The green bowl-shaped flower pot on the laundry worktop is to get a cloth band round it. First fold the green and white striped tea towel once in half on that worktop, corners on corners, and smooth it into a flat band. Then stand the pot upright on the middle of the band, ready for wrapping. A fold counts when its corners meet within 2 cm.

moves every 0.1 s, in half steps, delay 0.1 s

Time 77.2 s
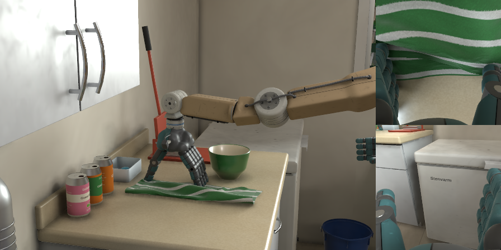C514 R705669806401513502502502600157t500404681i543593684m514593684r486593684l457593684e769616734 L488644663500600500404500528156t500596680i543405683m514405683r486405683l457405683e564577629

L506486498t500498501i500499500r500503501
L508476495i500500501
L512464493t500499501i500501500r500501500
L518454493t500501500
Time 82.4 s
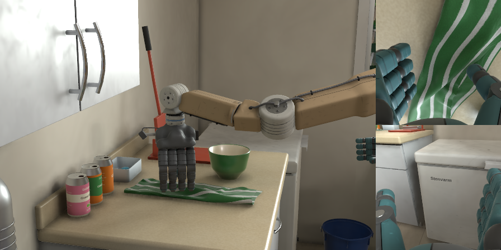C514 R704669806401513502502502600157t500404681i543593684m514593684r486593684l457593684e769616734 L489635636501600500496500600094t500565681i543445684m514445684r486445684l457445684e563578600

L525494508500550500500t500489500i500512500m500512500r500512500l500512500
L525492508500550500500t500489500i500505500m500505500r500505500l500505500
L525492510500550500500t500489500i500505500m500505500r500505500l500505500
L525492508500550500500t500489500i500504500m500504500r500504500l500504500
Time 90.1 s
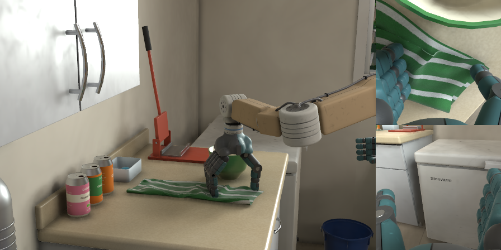C514 R704669806401513502502502600157t500404681i543593684m514593684r486593684l457593684e769616734 L535644643501600500599499515116t500572681i543430684m514430684r486430684l457430684e573576568

hold
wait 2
L504500498
hold
L502500498
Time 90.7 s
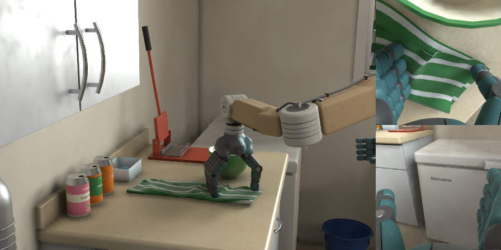C514 R705669806401513502502502600157t500404681i543593684m514593684r486593684l457593684e769616734 L535644643500600500599500515116t500572681i543430684m514430684r486430684l457430684e573576568

L502502498
hold
Lt500501500
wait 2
Lt500505500i500496500m500496500r500496500l500496500
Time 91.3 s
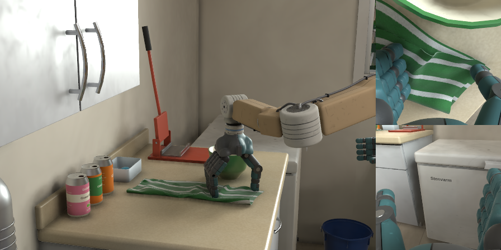C514 R705669806401513502502502600157t500404681i543593684m514593684r486593684l457593684e769616735 L535644643500600500599500515116t500573680i543430684m514430684r486430684l457430684e573576568

L506500496500502498500t500512500i500489500m500489500r500489500l500489500
L508502494500504498500t500513499i500488499m500488499r500488499l500488499
L506502494500506498500t500511499i500490499m500490499r500490499l500490499
L506500494500506498500t500508499i500493499m500493499r500493499l500494499
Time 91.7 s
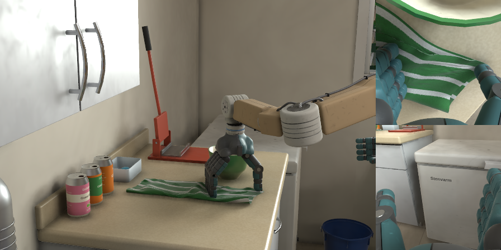C514 R705669806401513502502502600157t500404681i543593684m514593684r486593684l457593684e769616735 L536644643500600500599500513135t500582680i543421683m514421683r486421683l457421683e573576568

L506500494500504498500
L506502494500504498500t500501500i500500501m500500501r500500501l500500501
Lt500495501i500504501m500504501r500504501l500504501
Lt500494501
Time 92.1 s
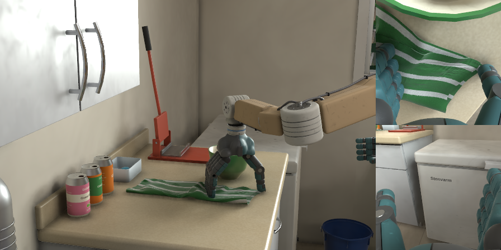C514 R704669806401513502502502600157t500404681i543593684m514593684r486593684l457593684e769616734 L537644642499600500600501510145t500587680i543416683m514416683r486416683l457416683e573575567

hold
Lt500496501
hold
hold
L504482496
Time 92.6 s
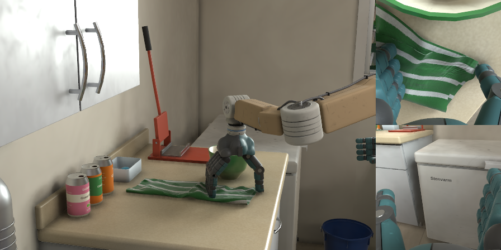C514 R704669806401513502502502600157t500404681i543593684m514593684r486593684l457593684e769616734 L536644642499600500600501510137t500582681i543419683m514419683r486419683l457419683e573574567

L504468496
L504460496i500502500m500502500r500502500l500502500
L504460498
L504472498t500501499
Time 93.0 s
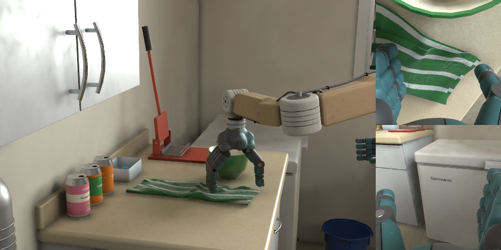C514 R704669806401513502502502600157t500404681i543593684m514593684r486593684l457593684e769616734 L537639642501600500600499510134t500581681i543421684m514421684r486421684l457421684e572569567

hold
hold
L504496494500476500500
L505496490500454500500
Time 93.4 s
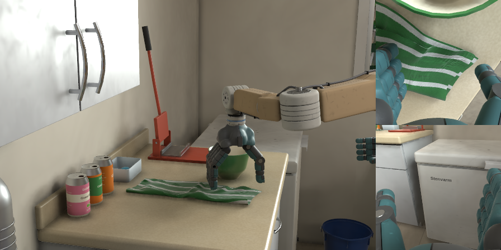C514 R704669806401513502502502600157t500404681i543593684m514593684r486593684l457593684e769616734 L537637642501600500599499512134t500582680i543422684m514422684r486422684l457422684e572565567

L507496488500446500500
L507498488500446500500
L505498490500446502500
L507496488500444500500
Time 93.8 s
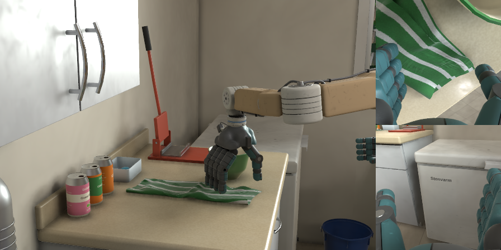C514 R704668806401513502502502600157t500404681i543593684m514593684r486593684l457593684e769616734 L537637640501600500586499550134t500582680i543422684m514422684r486422684l457422684e572561565

L507496488500444500500
L505496488500446500500
L505496488500446500500
L505500490500450500500
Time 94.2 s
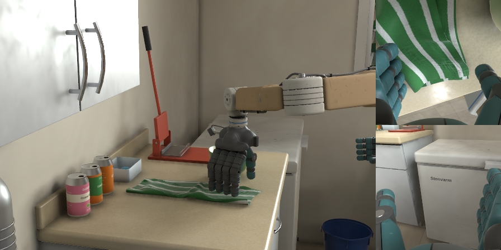C514 R704668806401513502502502600157t500404681i543593684m514593684r486593684l457593684e769616734 L538637639501600501558499581134t500582680i543422684m514422684r486422684l457422684e573556564

L505512492500470500500
L506526496500490502500
L504528498
L504520498
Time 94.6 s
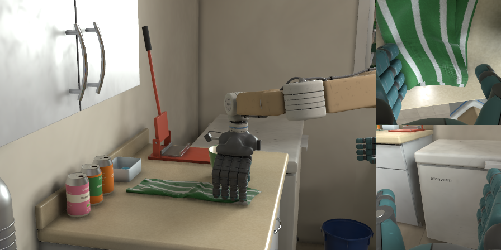C514 R704669806401513502502502600157t500404681i543593684m514593684r486593684l457593684e769616734 L538642638500600501541499591134t500582680i543422684m514422684r486422684l457422684e573559563

L504508496
hold
hold
L502496498
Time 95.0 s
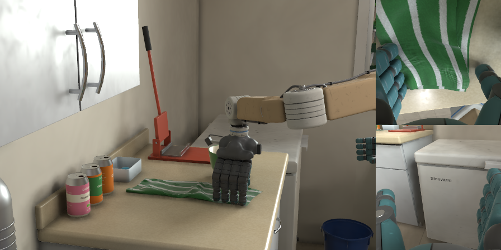C514 R704669806401513502502502600157t500404681i543593684m514593684r486593684l457593684e769616734 L538644638500600500542500591135t500582680i543421684m514421684r486421684l457421684e574564563

L502482498
L502464498
L502450500
L502446502
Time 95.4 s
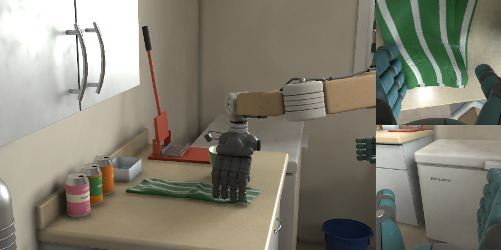C514 R704668806401513502502502600157t500404681i543593684m514593684r486593684l457593684e769616734 L538640638500600500542500591135t500582680i543422684m514422684r486422684l457422684e573559563

L502462502
L504484498
hold
hold
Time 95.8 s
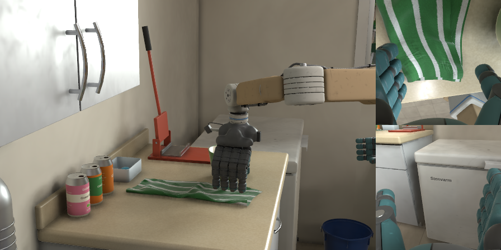C514 R704669806401513502502502600157t500404681i543593684m514593684r486593684l457593684e769616734 L538634639500600501542499591135t500582680i543421684m514421684r486421684l457421684e573550564

hold
hold
L504494494
L503494492
hold
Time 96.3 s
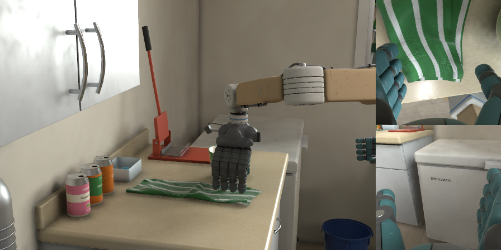C514 R704669806401513502502502600157t500404681i543593684m514593684r486593684l457593684e769616734 L538634639500600501542499591135t500582680i543421684m514421684r486422684l457421684e573550564

hold
hold
L502458506500512500500
L501422518500522500500
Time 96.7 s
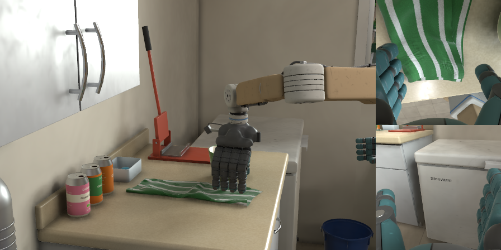C514 R704669806401513502502502600157t500404681i543593684m514593684r486593684l457593684e769616734 L538634638500600501542499591135t500582680i543421684m514421684r486421684l457421684e573549564

L500414532502518504500
L503426544504506506500
L502436558507494510500
L502448570511486515500
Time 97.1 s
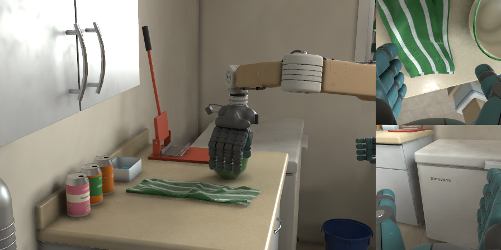C514 R705669806401513502502502600157t500404681i543593684m514593684r486593684l457593684e769616735 L537619646498600502552499586135t500582680i543421684m514421684r486421684l457421684e571544568

L508464570515490521500
L516476559516498525500
L519480551518504529500
L519482547518508531500
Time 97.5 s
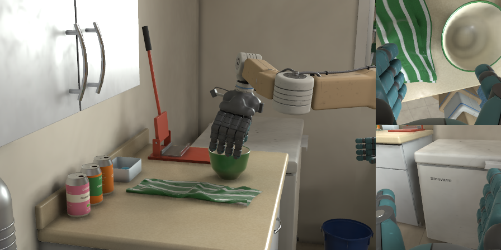C514 R704669806401513502502502600157t500404681i543593684m514593684r486593684l457593684e769616734 L538611661483598510546499589135t500582680i543421684m514421684r486421684l457421684e568556573

L517486541518510531500
L514490535520508529500
L512494527520508529500
L510494523518508529500
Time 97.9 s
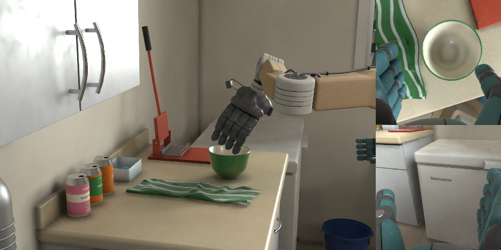C514 R705669806401513502502502600157t500404681i543593684m514593684r486593684l457593684e769616734 L540608671463590524552499585135t500582680i543422684m514422684r486422684l457422684e568556572

L509494521518508529500
L509494519518508527500
L507496510511506519500
L504496500
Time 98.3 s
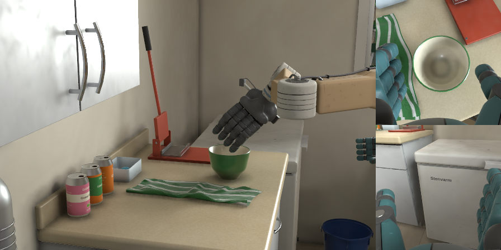C514 R705669806401513502502502600157t500404681i543593684m514593684r486593684l457593684e769616734 L542608678445574539558500582135t500582680i543422684m514422684r486422684l457422684e570562569

hold
hold
hold
hold
L498496494
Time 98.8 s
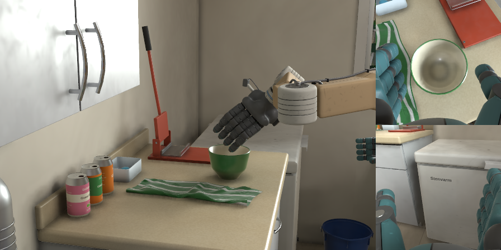C514 R704669806401513502502502600157t500404681i543593684m514593684r486593684l457593684e769616734 L542608678444573539558501581135t500582680i543421684m514421684r486421684l457421684e570562569

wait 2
L502496494
hold
Li500499500m500499500r500499500l500499500
Lt500507498i500493498m500493498r500493498l500493498
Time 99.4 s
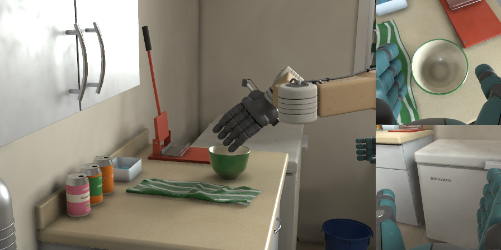C514 R704669806401513502502502600157t500404681i543593684m514593684r486593684l457593684e769616734 L542608678444573539558501581135t500582680i543421684m514421684r486421684l457421684e570562569

Lt500517494i500479494m500479494r500479494l500479494
Lt500531487i500471490m500471490r500471490l500471490
Lt500535482i500465484m500465484r500465484l500465484
Lt500527485
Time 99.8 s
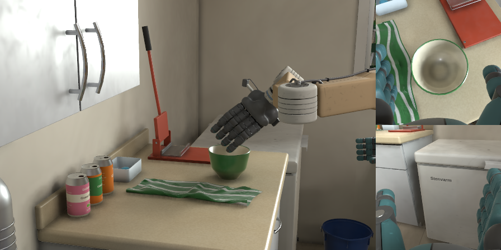C514 R705669806401513502502502600157t500404681i543593684m514593684r486593684l457593684e769616734 L542608678444573539558501581156t500600674i543398677m514398677r486398677l457398677e570562569

Lt500517490
Lt500509494
Lt500505497
L498496494502496498500t500497503i500503502m500503502r500503502l500503502
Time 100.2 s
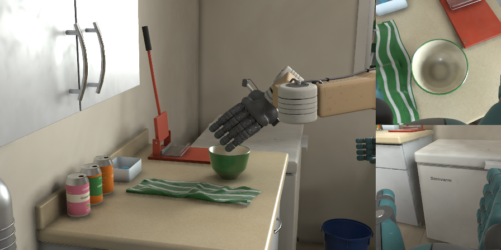C514 R705669806401513502502502600157t500404681i543593684m514593684r486593684l457593684e769616734 L542608678444573539558501581156t500621662i543379666m514379666r486379666l457379666e570562569

L479498485503482490500t500490508i500510505m500510505r500510505l500510505
L456500475503466482500t500488510i500513508m500513508r500513508l500513508
L446502471503458478500t500488510i500512508m500512508r500512508l500512508
L446504471502456476500t500489508i500511508m500511508r500511508l500511508
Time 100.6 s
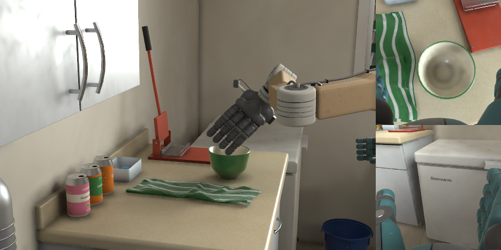C514 R705669806401513502502502600157t500404681i543593684m514593684r486593684l457593684e769616734 L535609675446578531543494590156t500614669i543389672m514389672r486389672l457389672e569564570

L448502471504456476500t500487509i500512508m500512508r500512508l500512508
L448502471505456478500t500486508i500512507m500512507r500512507l500512507
L448502469503456480500t500487506i500512505m500512505r500512505l500512505
L446504471503456478500t500486504i500511503m500511503r500511503l500511503
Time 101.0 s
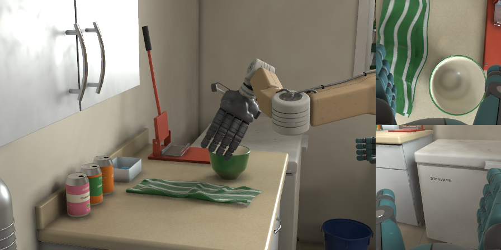C514 R704669806401513502502502600157t500404681i543593684m514593684r486593684l457593684e769616734 L524610669453587517509486599156t500601678i543403681m514403681r486403681l457403681e568570576

L446506473503456478500t500491502i500509502m500509502r500509502l500509502
L446510473503458480500t500493501i500507501m500507501r500507501l500507501
L446520475503458480500t500495500i500506500m500506500r500506500l500506500
L445532479503456480500t500496500i500505500m500505500r500505500l500505500
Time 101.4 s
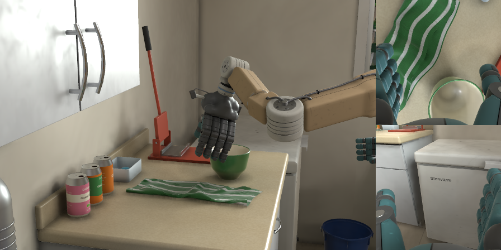C514 R704669806401513502502502600157t500404681i543593684m514593684r486593684l457593684e769616734 L511613663466594506474485595150t500590681i543414684m514414684r486414684l457414684e566576585

L445540481503456478500t500496500
L445542483503458480500t500499500i500501500m500501500r500501500l500501500
L443542482503456480500t500498500i500501500m500501500r500501500l500501500
L445540481503458482500t500501500i500499500m500499500r500499500l500499500
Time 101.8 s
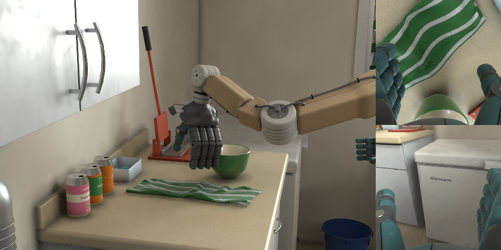C514 R704669806401513502502502600157t500404681i543593684m514593684r486593684l457593684e769616734 L499623660484599500442490581142t500586681i543418684m514418684r486418684l457418684e565582599

L453534483501464484500t500498500i500501500m500501500r500501500l500501500
L461528484501470488500
L467522488501472490500
L479514491500482496500t500501500i500499500m500499500r500499500l500499500
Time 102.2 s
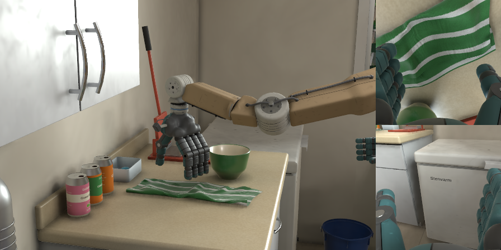C514 R704669806401513502502502600157t500404681i543593684m514593684r486593684l457593684e770616734 L489631657499600500422499563140t500584681i543419684m514419684r486419684l457419684e563579615

Lt500500499i500499500m500499500r500499500l500499500
hold
L504494494
Li500501500m500501500r500501500l500501500
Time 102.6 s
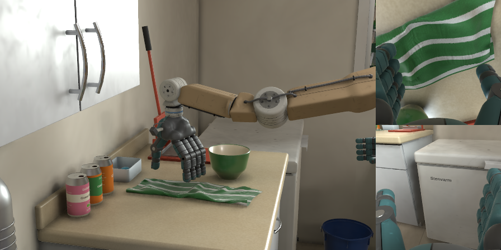C514 R704669806401513502502502600157t500404681i543593684m514593684r486593684l457593684e770616734 L487633656500600500419501559140t500584680i543418684m514418684r486418684l457418684e563575621

Lt500502500i500499500m500499500r500499500l500499500
Lt500504501i500496500m500496500r500496500l500496500
Lt500508501i500493500m500493500r500493500l500493500
Lt500509500i500491500m500491500r500491500l500491500
Lt500505501i500494500m500494500r500494500l500494500
